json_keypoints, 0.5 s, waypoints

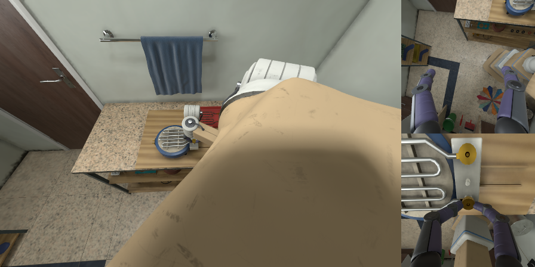R 279 -409 123, -1 1 -100, -89 -46 1, 16, tips 0 -16 145, 0 17 146. L 300 277 591, 38 -20 -90, -71 -69 -15, 126, tips 0 75 146, 0 -74 147. Base. Head -63 55. Camera 70 -63 787, 25 -51 -82, -89 -46 2
{"right": {"points": [280.4, -409.7, 243.1, 295.4, -400.6, 123.0, 263.2, -417.5, 123.2], "thumb": [0.0, -16.4, 145.3], "index": [0.0, 16.6, 145.8]}, "left": {"points": [254.2, 300.7, 698.8, 248.4, 226.8, 579.5, 352.0, 327.5, 601.5], "thumb": [0.0, 74.6, 146.0], "index": [0.0, -74.1, 146.5]}, "base": [0.0, 0.0, 0.000], "head": [-1.098, 0.962]}

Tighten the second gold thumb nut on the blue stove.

{"right": {"points": [280.4, -412.4, 244.7, 299.1, -402.8, 124.6, 260.4, -422.8, 124.9], "thumb": [0.0, -20.7, 146.1], "index": [0.0, 21.3, 146.3]}, "left": {"points": [254.0, 300.1, 698.9, 248.1, 226.4, 579.5, 351.7, 327.0, 601.6]}, "base": [0.0, -0.1, 0.000], "head": [-1.096, 0.961]}
